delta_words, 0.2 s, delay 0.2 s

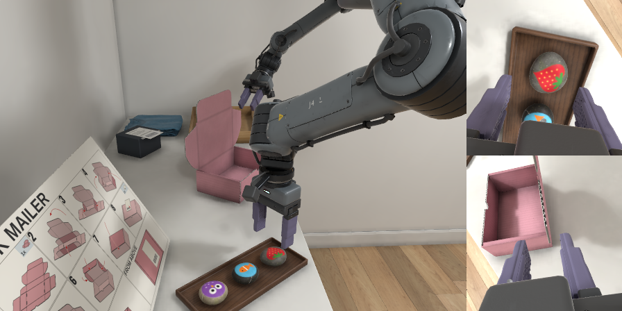R 51 342 1243, -41 57 -71, -86 0 50, 35. L 88 461 663, 0 100 0, 66 0 -75, 70. Base. Camera 535, 0 39 92, 100 -1 0

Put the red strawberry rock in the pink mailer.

R right 0 L right 3 down 48 near 5 cw 3
